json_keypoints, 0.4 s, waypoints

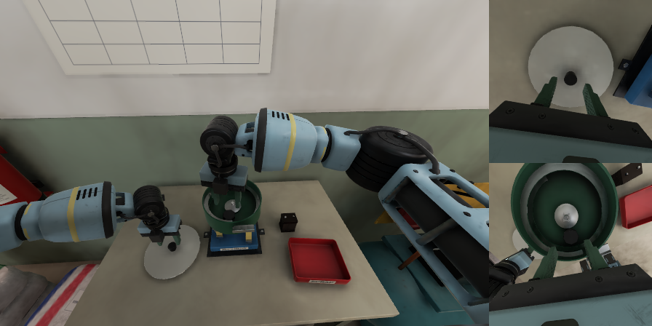R 428 32 254, 1 0 -100, -23 -97 0, 52. L 421 246 64, 0 1 -100, 0 -100 -1, 51. Base. Camera 118 -4 623, 80 -4 -60, -4 -100 0
{"right": {"points": [427.5, 32.5, 374.1, 436.6, 67.0, 254.1, 419.9, -2.7, 254.2]}, "left": {"points": [420.4, 244.5, 183.6, 420.7, 210.4, 63.3, 420.4, 280.9, 64.0]}, "base": [0.0, 0.0, 0.000]}

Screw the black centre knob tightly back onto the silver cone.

{"right": {"points": [427.8, 32.2, 305.5, 436.9, 66.7, 185.4, 420.3, -3.0, 185.5]}, "left": {"points": [420.5, 244.4, 183.9, 420.8, 210.3, 63.6, 420.5, 280.8, 64.3]}, "base": [-0.1, 0.1, 0.000]}
